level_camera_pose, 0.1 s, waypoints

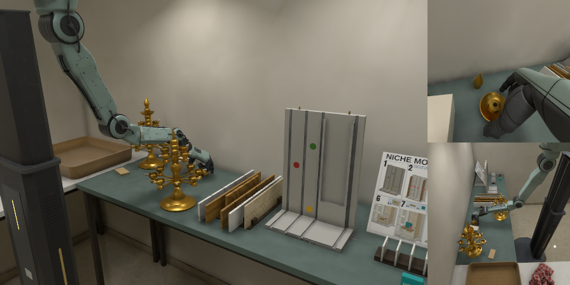R -84 655 1659, -1 97 25, 100 0 4, 63, tips 19 0 149, 19 112 150, 8 53 89, -13 49 80. Base. Camera 1484, -1 29 96, 100 3 0
R479664665499597525600500504063t500500500i500500500m500500500r500500500 B500500500

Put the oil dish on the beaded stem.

R479666666499597526600500505061t500503500i500497500m499500500r500499500 B501500500
